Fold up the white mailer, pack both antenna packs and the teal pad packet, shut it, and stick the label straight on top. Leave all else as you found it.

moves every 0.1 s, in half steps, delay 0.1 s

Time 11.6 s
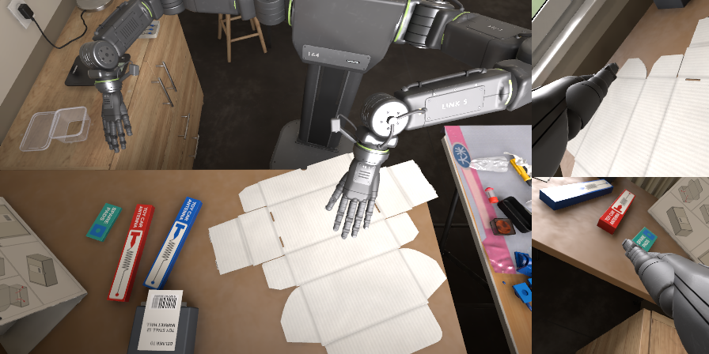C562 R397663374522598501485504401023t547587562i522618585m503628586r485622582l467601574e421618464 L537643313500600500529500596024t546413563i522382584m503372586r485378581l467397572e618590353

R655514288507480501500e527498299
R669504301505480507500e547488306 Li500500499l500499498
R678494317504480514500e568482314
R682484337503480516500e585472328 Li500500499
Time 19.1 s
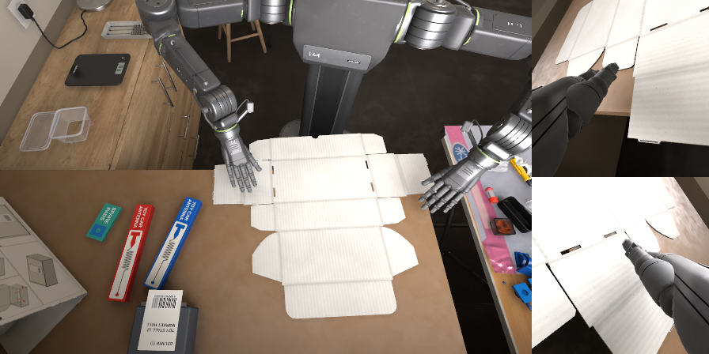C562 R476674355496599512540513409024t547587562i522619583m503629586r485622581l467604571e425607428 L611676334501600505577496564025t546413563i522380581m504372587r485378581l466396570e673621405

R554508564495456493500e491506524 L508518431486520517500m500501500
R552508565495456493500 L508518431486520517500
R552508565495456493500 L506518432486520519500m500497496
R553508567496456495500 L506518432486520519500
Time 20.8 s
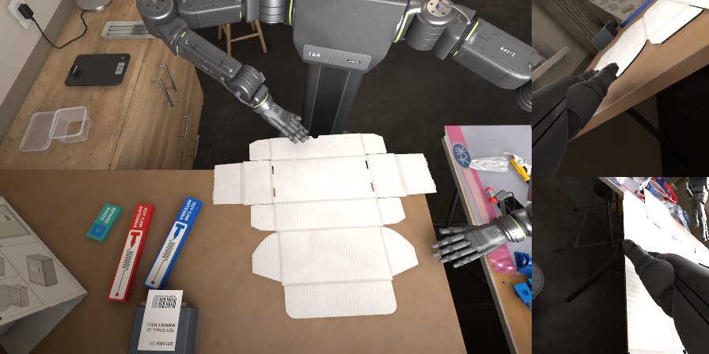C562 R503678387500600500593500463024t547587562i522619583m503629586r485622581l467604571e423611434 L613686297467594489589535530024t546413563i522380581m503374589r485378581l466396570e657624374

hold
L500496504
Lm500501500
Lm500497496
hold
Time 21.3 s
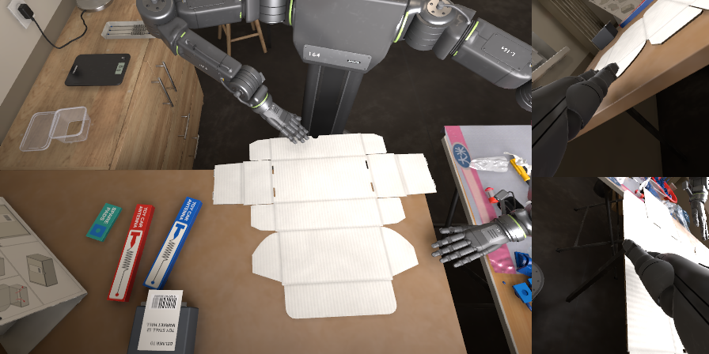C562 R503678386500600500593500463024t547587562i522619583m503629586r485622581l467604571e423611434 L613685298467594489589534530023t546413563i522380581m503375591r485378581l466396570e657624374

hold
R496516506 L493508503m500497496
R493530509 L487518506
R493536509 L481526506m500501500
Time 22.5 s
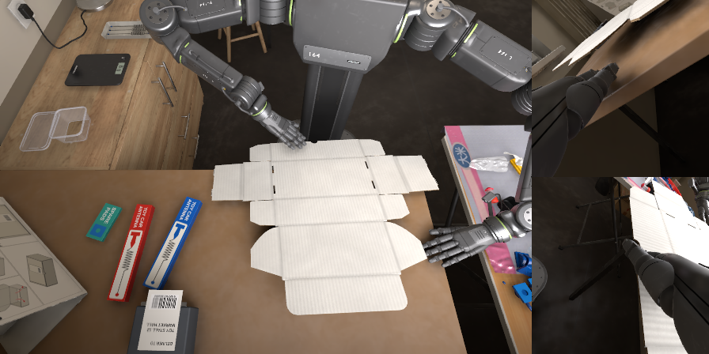C562 R502689388500600500593500463024t547587562i522619583m504629585r485622581l467604571e423617433 L608690298467594489589535530024t546413563i522380581m503374589r485378581l466396570e656627373

R499498503 L438498498e487516490
R501488502500502500500 L454500500m500497496
R501474502499504498500m500499501 L476498500m500497496
R503464501498506496500r500500501 L492498501m500498497
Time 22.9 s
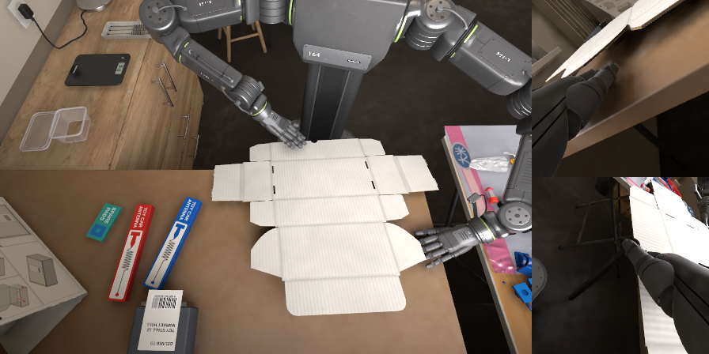C562 R502688388500600499593500462024t546587562i522619583m505630585r485622581l467604571e423616433 L599690298468594489589534530025t546413563i522380581m503372587r485378581l466396570e655629372

R506460498497508493500m499499501 Lm500498498
R516460482495516489500
R530466463492526486500 Lm500498497
R550482444488534483500 Li501500500m500498497
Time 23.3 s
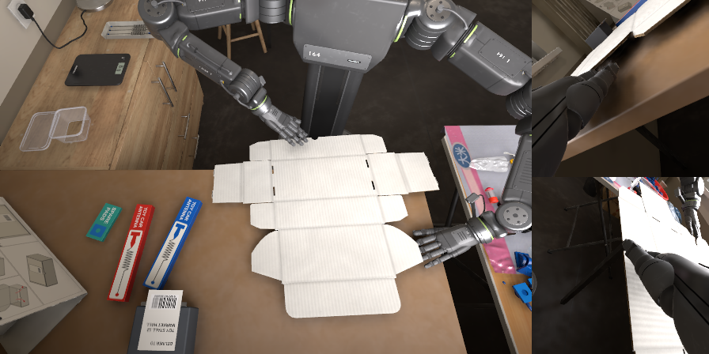C562 R504681386505600497590495456024t546587562i522619583m504629586r485622582l467604571e422615436 L598690298467594489589534530025t546413563i522380582m503371586r485378581l466396570e654629372

R568498431486538482500 Lm500500499
R583512425485540480500r500500499 Lm500501501
R590518422483542481500
R593520423483542481500r500500499
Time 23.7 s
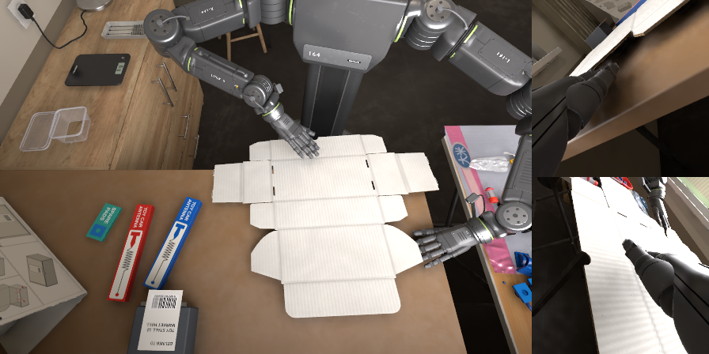C562 R515681374512599489577484439024t546587562i522619583m504629586r486621582l467604571e425621426 L598690298467594489589534530025t546413563i523380582m503371585r485378581l466396570e654629372

R588520425481542482500e565612428
R575524437484538483500e564602446
R560528452486530487500e556586463
R539532470490520491500r500500501 Lm501500500
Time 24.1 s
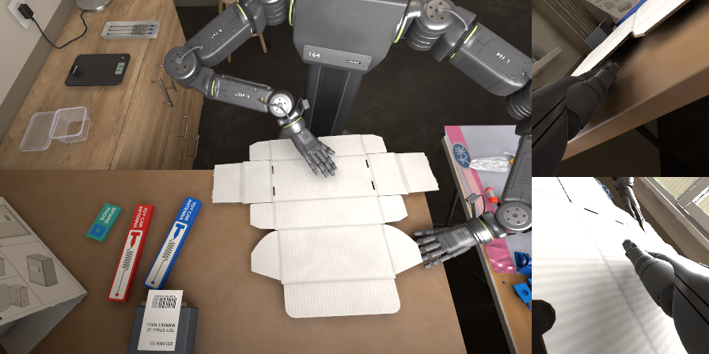C562 R529685361517596478560472425024t546587562i522619583m504629586r486622581l467604571e435638413 L598690298467594489589534530025t546413563i523380582m503371586r485378581l466396570e655630372

R522536484491514495500
R510538493
R504538498497506497500 Li499500500
R503530501i500501499 Li499499499m499500500
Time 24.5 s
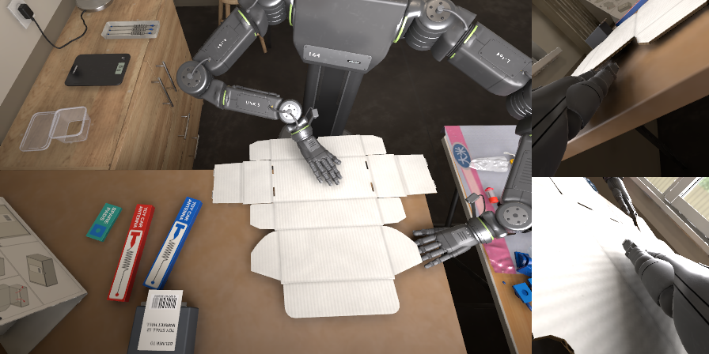C562 R534691358519594472553466422025t546587562i522620582m504630584r485622582l467604571e441648411 L598690298467594489589534530025t546413563i523380582m504372586r485378581l466396570e655629372

Ri500499500m500499502
Ri500497503m500498503
Ri500497503m500497504l500499500
Ri500496504r500496504
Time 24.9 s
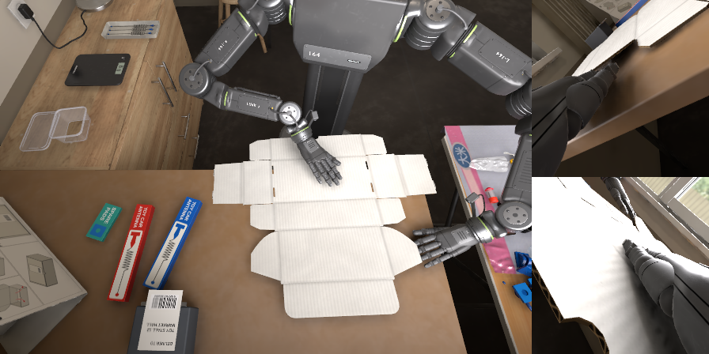C562 R534692358520593469551463422027t546588562i522623579m504632582r485624579l467604570e442652413 L598690298467594489589534530025t546413563i522380582m503372586r485378581l466396570e654630372

Ri500495504m500496505
R498512501m500495506r500496505l500499501 Li501499499
Ri501496503m500495507r500497504
Ri501495504m500494507r500496504l499500499
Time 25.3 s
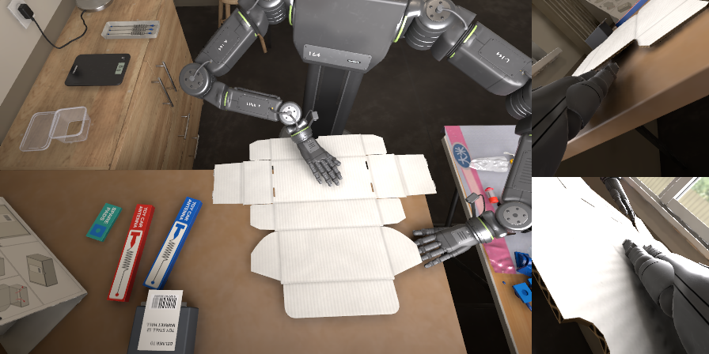C562 R534692358520593469551463422027t546588562i522622578m504632582r485624579l467603572e442652413 L598690298467594489589534530025t546413563i522380582m503372586r485378581l466396570e654630372

Ri501496504m500493508r500495505l499500499 L498498501i500499499
Rm500492508r500495506l499500499
Ri500496505m500492509r499496505l500500499 Li500499499
Rr499495505l500500499 Li500498498
Ri500496506r500494507l500500498 Lm501499499
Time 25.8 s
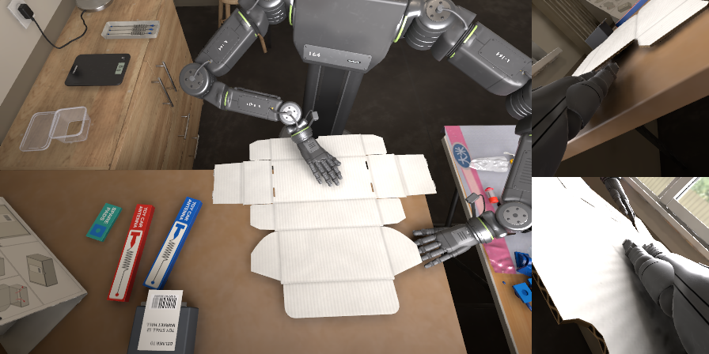C562 R534692358520593469551463423026t546588562i523622578m504631583r485623580l467603572e442652413 L598690298467594489589534530025t546413563i523379581m503372586r485378581l466396570e654630372

Rm500491510l499501497
R499514503i501495506l499501496 L487494490500504504500i500501500
R499518503i501496505r500493507l499502495 L466490476497510512500
R498520501i501495505m500491510l500501497 L446486465495514518500i500500499e453544466
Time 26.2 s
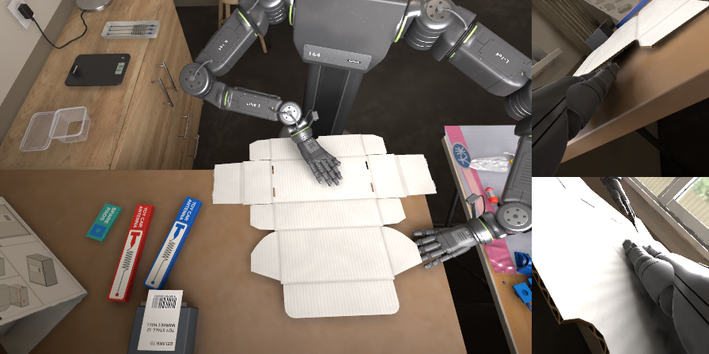C562 R534692358520593468551462423026t546588562i522622579m504631583r485623580l466604570e442652413 L597690297466593490589536529025t546413563i523379581m504372586r485378581l466396570e654630372

Ri501495506m500490510r500493508l501499502 L434482463494518522500i500499498e442550462
Rr500493508l501498504 L431476471495518524500i500499499m500499498e443552468
Rm500489511r500492509 L430468484493518525500e450546476
Ri500493508m500488512 L429462498495520524500e456540484
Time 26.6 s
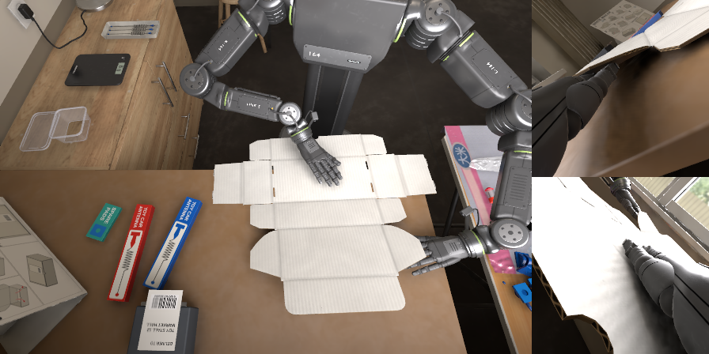C562 R534693357521592468551462423027t547588562i523622579m504631583r485624580l467604571e442653414 L586686291453588491586548518024t546413563i522380583m504372586r485378581l466396570e645637365

L430456510495524519500t499499499m500499499e461532486
Ri500493508m500488512r500492509 L435452521497526514500i500498497e468522486
Ri500492508r500491509 L439448531499530509500m500500501e475506487
Rm500488512 L446448543500528500500m500501501e493488490
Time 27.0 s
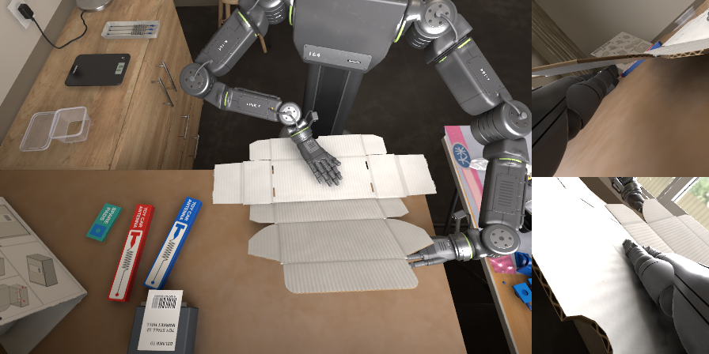C562 R534692357521592467551461423026t546588562i522622580m504630583r485623580l467603571e442653414 L575679293443582496582557505026t544413564i522380582m504370584r485378581l466396570e639643363

Rm500487513r500491509 L458448553499526494500t502499497i500499498
R499520503i501492508 L465454565500520485500
Rr502492508 L471464575499514478500t504501499i500499498
Ri502492508m503488512 L478478581497510473500i501498497
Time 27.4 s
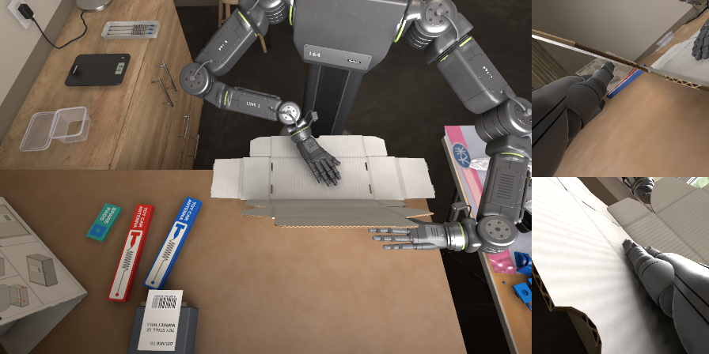C562 R534692357521592466550460423025t546588562i521620581m501629585r483622582l467603572e441653415 L569671302445584505583555494022t544410559i522381583m504372586r485378581l466396570e639640362

Ri503492508r503492508 L484490585494506472500t504502501
Rm503487512r503492508 L493502586489506474500t505502501
Rm503487512 L496516582482506477500
L495530574474506481500t506503502
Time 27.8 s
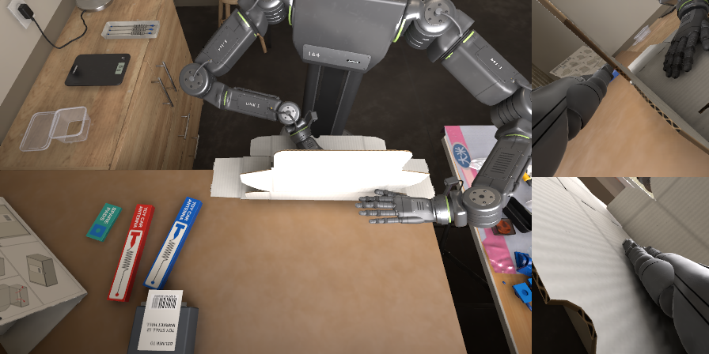C562 R533692357521592466550460423025t546588562i522620581m502629585r485622582l467603572e441653415 L566669316459591503591541488022t543411561i523381583m504371585r485378581l466396570e648635367

L494536561471504484500t507503502e535482531
Ri503492508m503487512 L496536552467500488500
R502522504512498508500r503492508 L500534546462496492500t507504501
Rm504487512 L501526539466496497500
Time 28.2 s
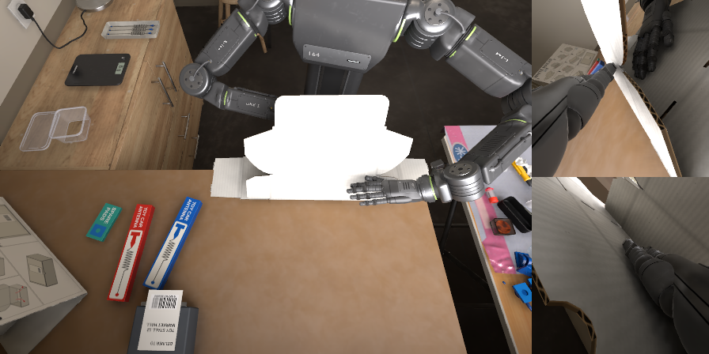C562 R533692357521592466550460423025t546588562i522620581m503629585r485621582l467603572e441653415 L566675326468594487594529482023t545412562i523381583m504371585r485378581l466396570e654632373

L501516523478498499500t502502502
Lt506504502
Lt511506501i500499498
Lt513506501i499500500
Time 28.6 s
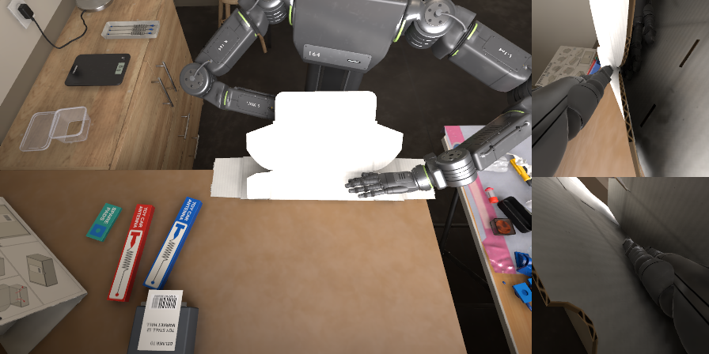C562 R533692357521592466549460423025t546588562i523620581m503629585r485622582l467603572e441653415 L566677329468592476594527480022t540411562i523381583m504371585r485378581l466396570e658631377

Lt511505502
Lt512505502i500500499
Rm503486513
Li500500499
Lt513505502i500496496
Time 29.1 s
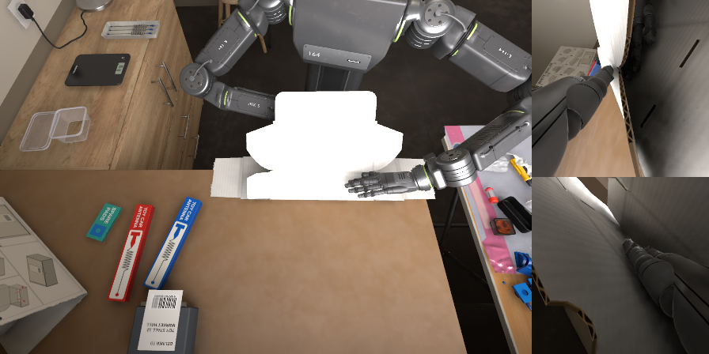C562 R533692357521592466549460423025t546588562i523620581m503629585r485622582l467603572e441653415 L566677329468592476594528480021t541411562i522383586m504371585r485378581l466396570e658631377

Rm504486513
Lt514506501
Rr502493507 Lt516508501
L501504502t517508501i500500499
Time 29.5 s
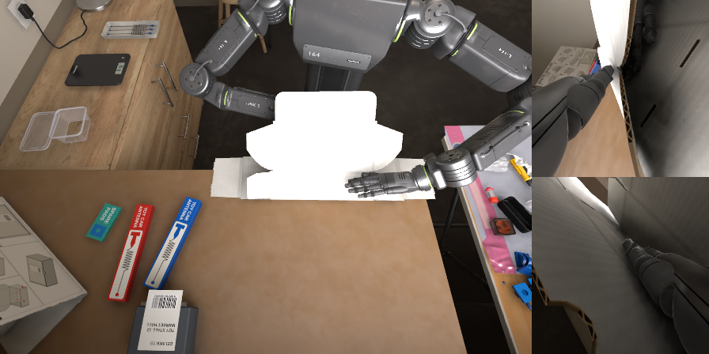C562 R533692357521592466549460423025t546588562i523620581m504629585r485622582l467603572e441653415 L566677329468592476594528480022t541411562i522380583m504371585r485378581l466396570e658631377

Ri501492508 Lt516508501
L501506502497500497500
Ri501492509 Li501500500
Lt517507501i501497496
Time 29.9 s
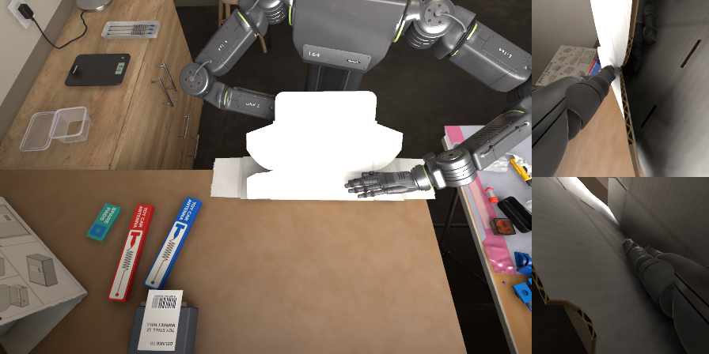C562 R533692357521592466549460423025t546588562i523621581m504629585r485622582l467603572e441653415 L566677329468592476594527481023t542412562i522382585m504371585r485378581l466396570e659631377

Lt514506501
Ri501493508m503485513 Li500497496
Ri501492508 Lt513505501
Rm503485513 Lt512505501
R503522503 Lt511504501
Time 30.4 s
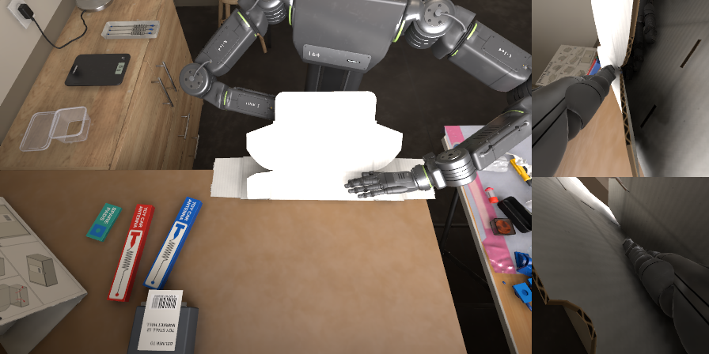C562 R533692357521592466549460423024t546588562i523620582m504629585r485621582l467603572e441653415 L566677329469592476594527481023t542412562i522382584m504371585r485378581l466396570e659631377

Lt509504501
L509496490506502498500t510504502
Ri502494506m504486513 L520484470520502500500t509504502
L538474447531502502500t508504502
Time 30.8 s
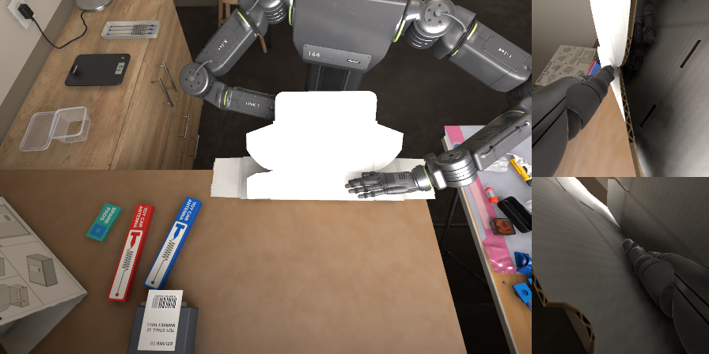C562 R533692357521592466549460423024t546588562i522620583m503628586r485621583l467603572e441653415 L566677329469593478594527481023t543412562i522382584m504371585r485378581l466396570e658631377

Rr502494506 L555474426538500501500t505503501
Rm504486512 L573478423534494498500t505502500
Ri502494505r502495506 L588484432529488496500t503501499
Ri501494505m504487512 L604484453518482492500
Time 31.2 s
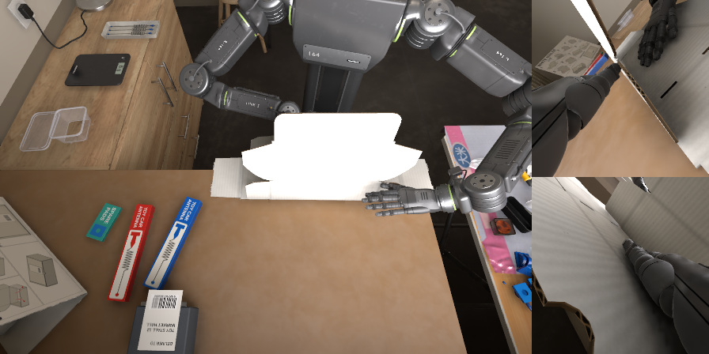C562 R533692357521592466549460423024t546588562i523620582m504628586r485621583l467603572e441653415 L576673318469595497594531488026t549415564i522382584m504371585r485378581l466396570e655632373

Ri501494505 L619482479510478489500t499498499
R495502504516494511500i501495504r501495505 L626480500504476485500t496497499
R483462507524486516500i502496503r501496504 L626478515502474484500t498498499
R459434511529478522500i502497502 L612480532502474484500t498499500
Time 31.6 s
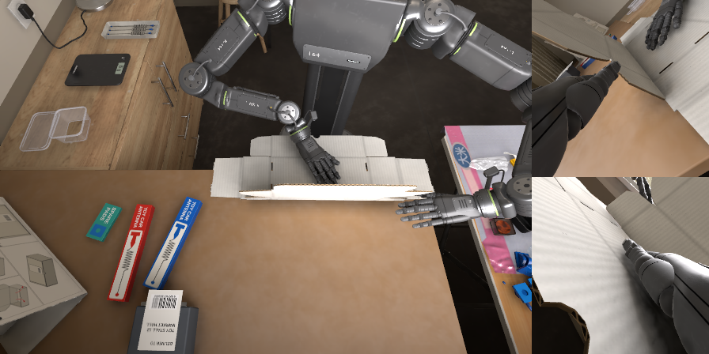C562 R533691357521592468551462423023t546588562i523619584m504628587r486620584l467603572e441652414 L596670314475597500597525502024t548413562i522382584m504371585r485378581l466396570e659628377

R430422519530472524500i501499499m502488510r501497503e451342486 L593480549502472484500
R405424528528468525500i499503496m500495504r499503497e444336517 L565482574503470486500t499500500
R389432530527468523500i498504495m497509492r499504495 L538486599503468486500
R404446526521472517500m497512489 L517492615503466488500e536428613
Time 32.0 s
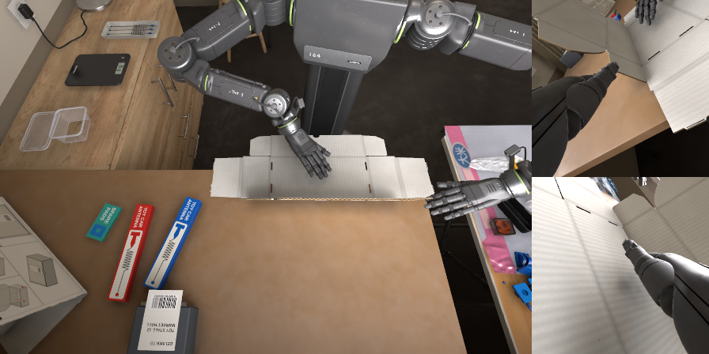C562 R521680361511598486567482428016t546588562i523616587m507616598r486619585l467603572e433631412 L611667323484599497597517519024t547413562i522381584m504371585r485378581l466396570e668619391

R442464516m497510490 L503496627503466488500e525428618
R475482508506492504500i500503496 L495496609505472491500e516444598
R493494503 L493496570503482497500i500500499
Rm500501499 L495498533502492499500
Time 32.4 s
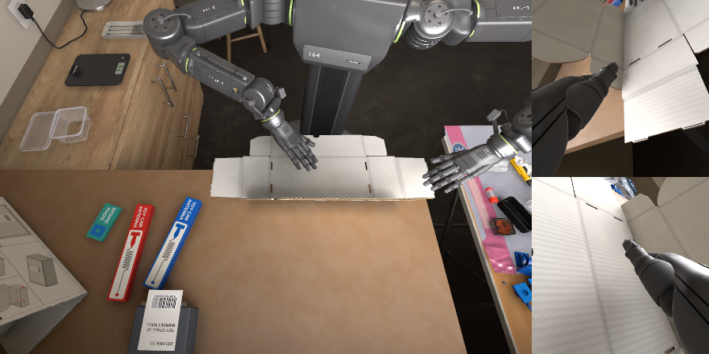C562 R511674364507600493574491433022t546588562i522617586m503628586r485621582l467603572e428617419 L613666342491600496592509537024t547413562i522381584m504371585r485378581l466396570e673607411

hold
Li501497496
hold
hold
Li500497496
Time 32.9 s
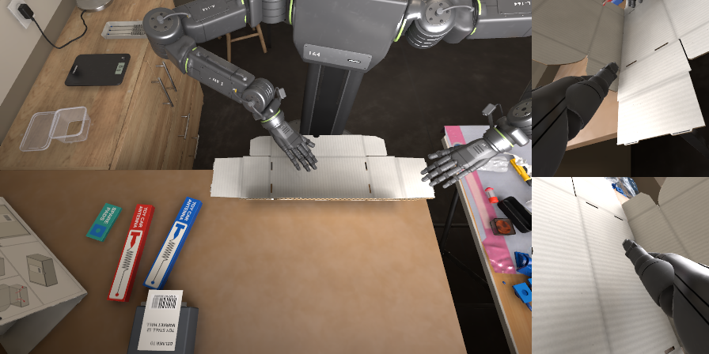C562 R511674364506600494574491433023t546588562i522617585m503629586r485621582l467603572e428616419 L612667344492600497592509539024t547413562i522382585m504371585r485378581l466396570e674605414

hold
L501500502
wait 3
R499498503
R499492503 L499492503
R499480503e502480499 L499480503e499480498
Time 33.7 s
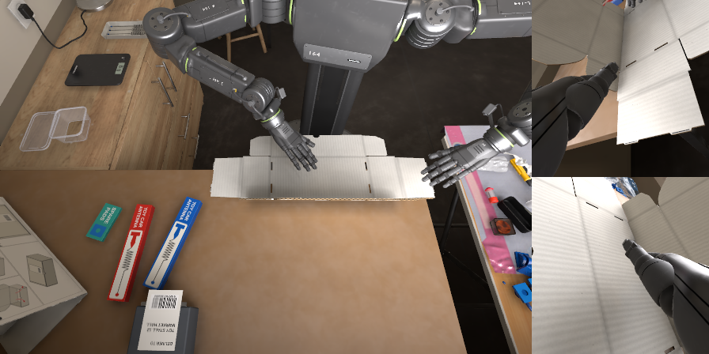C562 R511674364506600494574491433023t546588562i522617585m503629586r485621582l467603572e428616419 L613667344491600497592509539024t547413562i522382584m504371585r485378581l466396570e674605414

R499464503e501464497 L499464503e498464496
R499448503e501448497 L499448503e498450496
R501436502e500442500 L499436503e500446500
R501434502e500440500 L499434503e500444500
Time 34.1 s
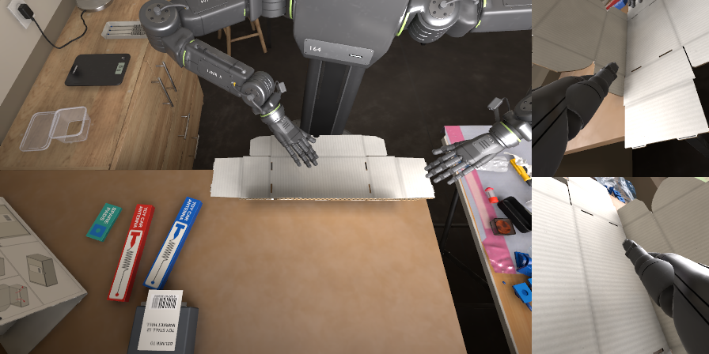C562 R511668364506600494574491433023t546588562i522617585m503629586r485621582l467603572e428611419 L612660344492600497592509539024t547413562i522382584m504371585r485378581l466396570e674600414

R499436503e500440500 L499436503e499442498
R499440503e500440500 L499438503e499442498
R498444501e500444500 L499442503e499444498
R499446503e501446497 L501446502e499448498
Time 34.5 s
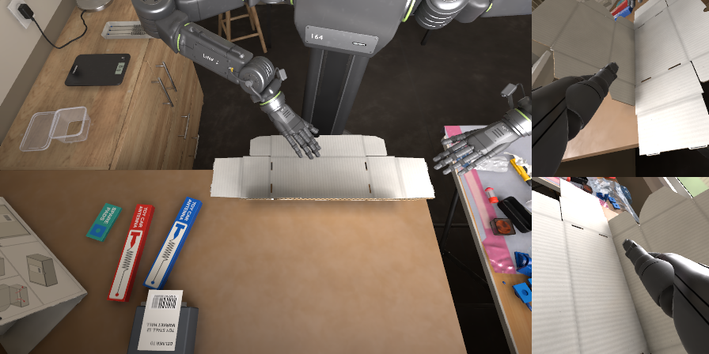C562 R511657364506600494574491433023t546588562i522617585m503629586r485621582l467603572e428601419 L612649344492600496592509539024t547413562i522382584m504371585r485378581l466396570e674590415

R499448503e502450499 L501450502e501450497
R499446503e500448500 L501446502e501448497
R499444503e502444499 L499444503e501444497
R499446503e501444497 L499444503e500442496
